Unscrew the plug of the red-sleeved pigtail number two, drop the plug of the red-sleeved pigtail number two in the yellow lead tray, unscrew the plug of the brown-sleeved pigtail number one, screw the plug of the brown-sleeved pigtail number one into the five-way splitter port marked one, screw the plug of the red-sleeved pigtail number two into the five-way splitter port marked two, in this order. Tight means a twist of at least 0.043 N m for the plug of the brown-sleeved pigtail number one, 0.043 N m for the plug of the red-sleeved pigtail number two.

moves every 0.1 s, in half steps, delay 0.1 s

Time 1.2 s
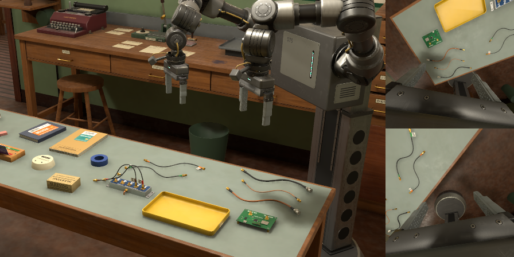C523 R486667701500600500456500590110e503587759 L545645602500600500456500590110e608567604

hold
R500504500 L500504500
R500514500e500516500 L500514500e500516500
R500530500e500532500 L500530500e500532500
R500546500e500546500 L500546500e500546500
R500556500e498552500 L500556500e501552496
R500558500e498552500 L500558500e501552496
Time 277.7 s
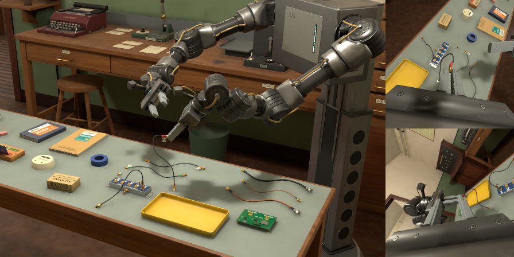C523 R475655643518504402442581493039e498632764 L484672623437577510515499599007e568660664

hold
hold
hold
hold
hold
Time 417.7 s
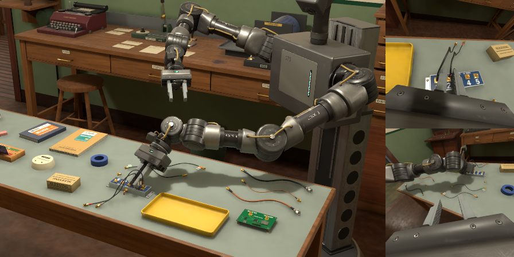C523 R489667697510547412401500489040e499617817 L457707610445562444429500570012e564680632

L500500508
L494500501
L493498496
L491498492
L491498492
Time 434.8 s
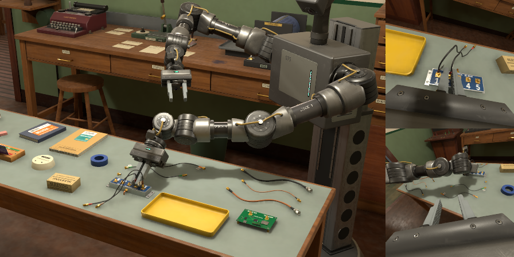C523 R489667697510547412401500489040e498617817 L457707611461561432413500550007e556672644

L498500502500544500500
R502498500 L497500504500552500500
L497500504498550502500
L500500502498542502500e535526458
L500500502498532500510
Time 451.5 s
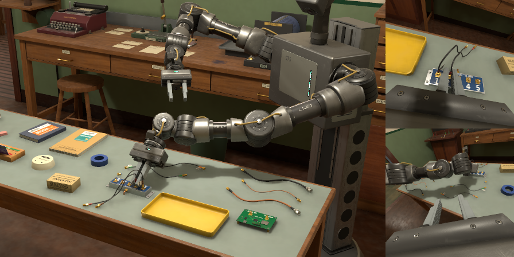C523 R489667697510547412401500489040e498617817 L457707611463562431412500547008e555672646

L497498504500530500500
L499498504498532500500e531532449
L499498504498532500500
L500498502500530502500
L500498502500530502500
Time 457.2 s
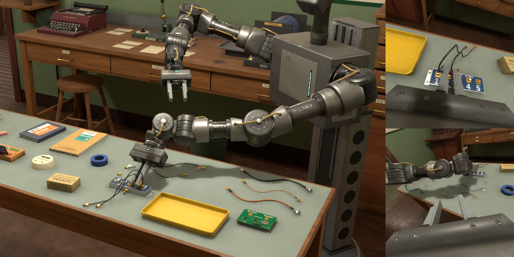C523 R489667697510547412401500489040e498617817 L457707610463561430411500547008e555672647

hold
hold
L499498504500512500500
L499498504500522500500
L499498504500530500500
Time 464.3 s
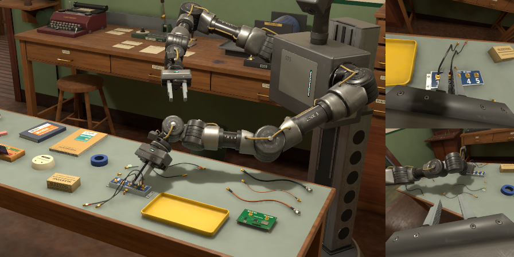C523 R489667697510547412401500489040e499616817 L457706611447561442426500567008e563681636

L498500500500524500500
L500500500500524500500
L500500502498524500500
L500500502498522500500
L500500500500516500500
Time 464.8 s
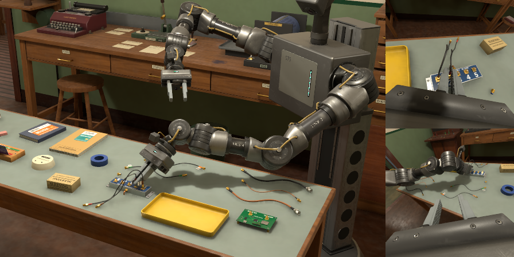C523 R489667697510547412401500489040e499616817 L457706611435561455443500582007e569687631

hold
hold
hold
hold
L500500500
L500500500500500500510
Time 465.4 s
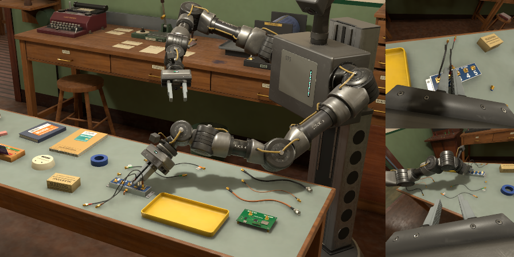C523 R489667697510547412401500489040e499616817 L457706611434561457446500584007e569688630

L500500500500500500505
hold
hold
L500500498
hold
hold
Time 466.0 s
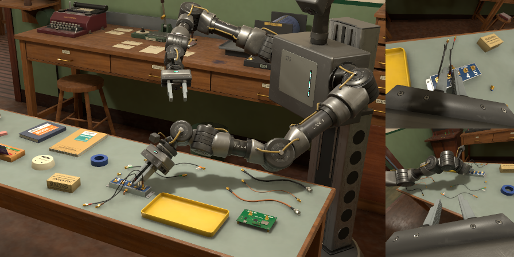C523 R489667697510547412401500489040e499616817 L457707611434561457446500584012e569688630

hold
hold
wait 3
L500500500500490500500
L500500498500480500500
L500500500500468500500
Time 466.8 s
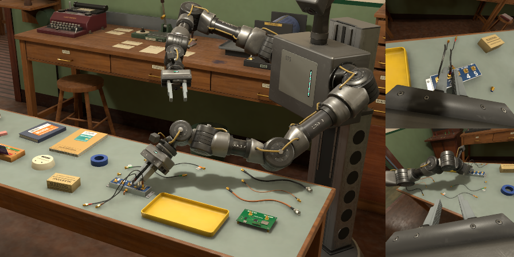C523 R489667697510547412401500489040e499616817 L457707611436561453441500581012e568687631

L500500498500458500500
L502500500500452500500
L502498498500450500500
L504496501500460500500
L504496501500470500488
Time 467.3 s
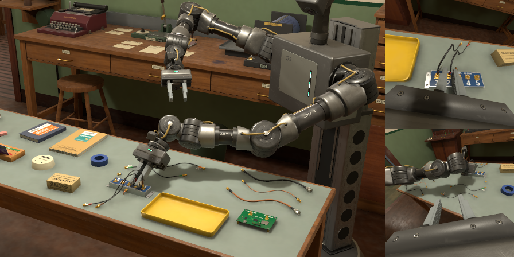C523 R489667697510547412401500489040e499616817 L457707611457562434416499554012e558676643

hold
hold
hold
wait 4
L498500500500508500500
L498500502500518500500
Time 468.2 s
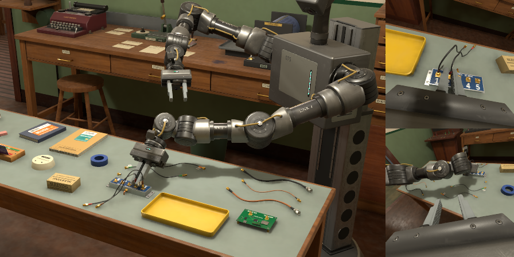C523 R489667697510547412401500489040e499616817 L458707611462562431412500548008e556674646

L498500502500524502500
L498500502498524502500
L498500502498524500500
L498500502500526500500
L498500502500526500500
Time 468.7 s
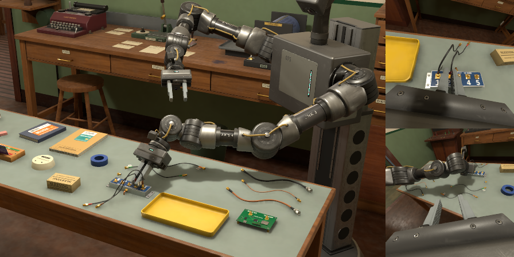C523 R489667697510547412401500489040e499616817 L457707611451561438422500562008e561680638

L498500502500526500500
L498500500500524500500
L498500502500524500500
L498500502500524500500
L498500502498522500500
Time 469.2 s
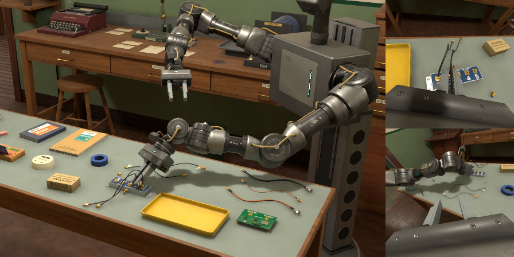C523 R489667697510547412401500489040e499616817 L457707611439562450437500577007e567686633

L500500500498514502500
hold
L500500500500502500500
hold
hold
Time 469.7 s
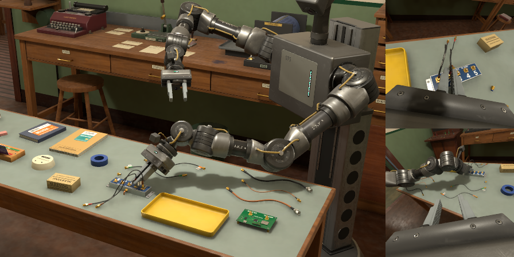C523 R489667697510547412401500489040e499616817 L457707611434561457445500584007e569689631

L500500500500500500510
L500500500500500500505
hold
hold
hold
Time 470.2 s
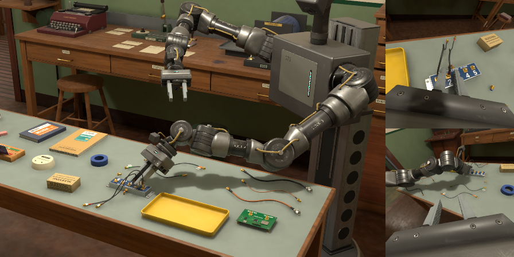C523 R489667697510547412401500489040e499616817 L457707612434561457446500584013e569688631

hold
hold
hold
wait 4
L500500500500492500500
L500500498502480500500
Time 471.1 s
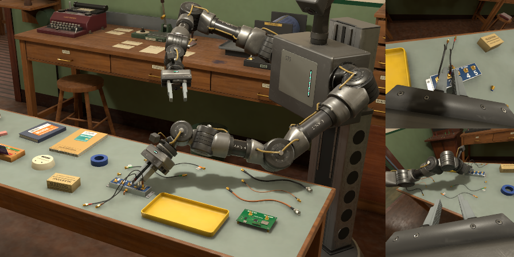C523 R489667697510547412401500489040e499616817 L457707611434561457445500584012e569688631

L500500500502468500500
L500500500500458500500
L502498500500452500500
L502498498500450500500
L502496498500458500500
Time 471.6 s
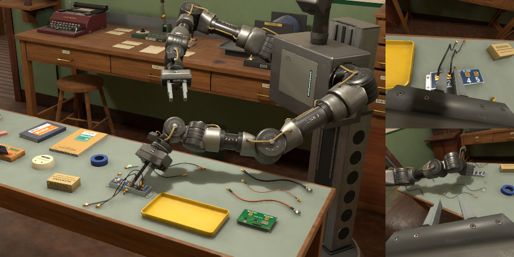C523 R489667697510547412401500489040e499616817 L457707611448562441425500566012e563682637

L502498500498470500488
L502498500
hold
hold
hold
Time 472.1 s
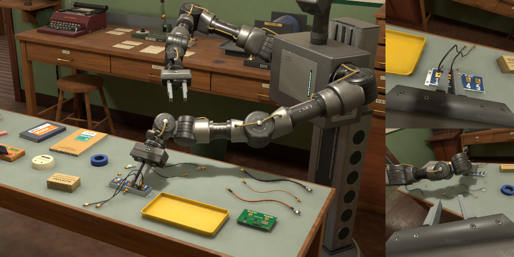C523 R489667697510547412401500489040e499616817 L458707611462561431412500548008e556674647

hold
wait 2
L498498502500508502500
L498498502500518502500
L498498502500524502500
L498498502500524500500
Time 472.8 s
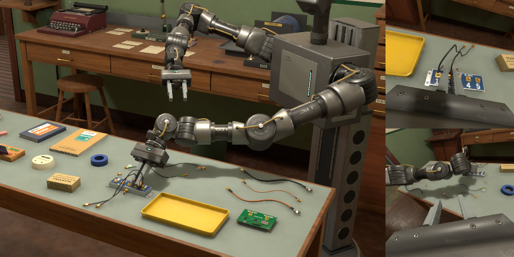C523 R489667697510547412401500489040e499616817 L457707611457561434416500554008e559678642

L498498502500518500500e519516469
L500498500500514500500
L500498500500510500500
L500498500500510500500
L500498502500508502500
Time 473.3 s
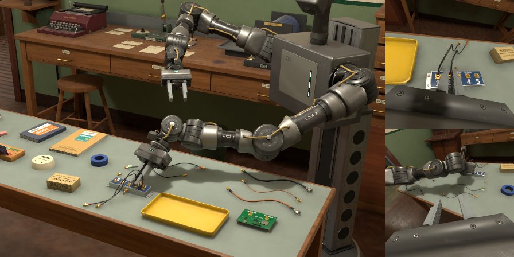C523 R489667697510547412401500489040e499616817 L457707611449562440423500564008e562681637

L498498502500510502500
L498498502498514500500
L498498502500520500500
L500498502500524500500
L500498502500524502500
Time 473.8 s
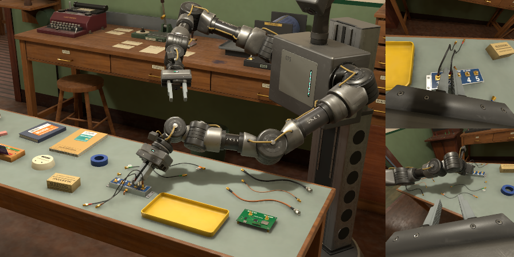C523 R489667697510547412401500489040e499616817 L457707611442562447432500573007e566685633

L500498502498524502500
L500498502498522500500
L500498500500516500500
L500498500
hold
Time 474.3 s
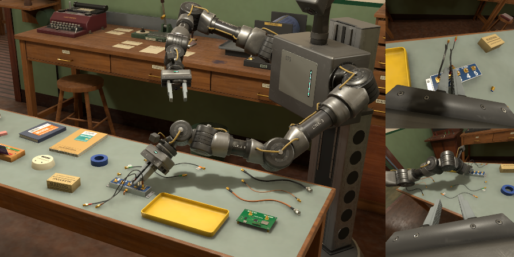C523 R489667697510547412401500489040e499616817 L457707611434561457446500584007e569688631

hold
hold
L500498500500500500510
L500498500500500500505
hold
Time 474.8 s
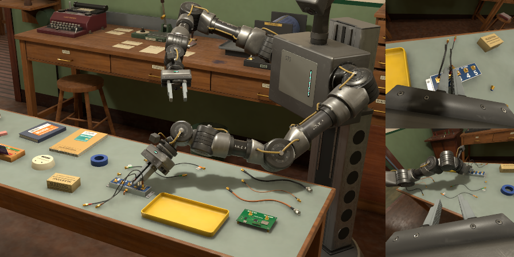C523 R489667697510547412401500489040e499616817 L457707611434561457446500584007e569688631

hold
hold
hold
hold
hold
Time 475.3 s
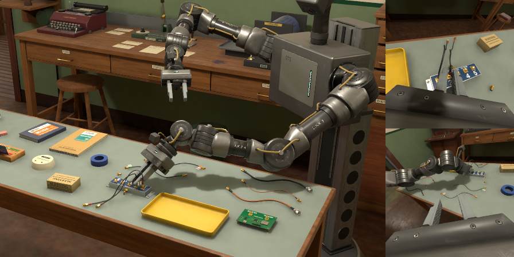C523 R489667697510547412401500489040e499616817 L457706611434561457446500584012e569688631

hold
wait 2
L502500500497500505500
L502500500494500509488
L504500503494500507500
hold
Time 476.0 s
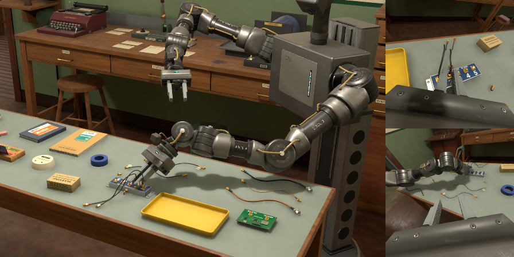C523 R489667697510547412401500489040e499616817 L457707611432559456446500584008e570689630

hold
hold
hold
hold
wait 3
L502498500500506500500
